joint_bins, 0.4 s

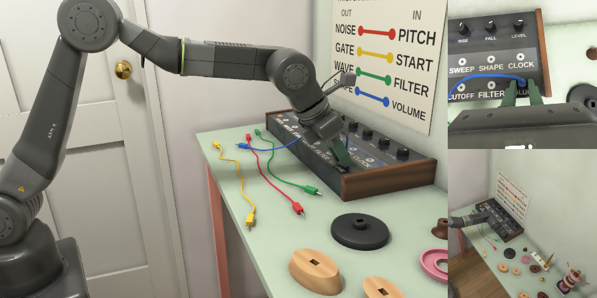R joints 19 42 57 4 50 -7, 714 -286 72, 49 -12 -86, -24 -97 0, 22. Torso joints 250. Base. Camera 199 -816 401, 39 84 -38, 89 -45 -8

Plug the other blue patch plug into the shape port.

128 127 128 128 129 128 50 128 128 128 128
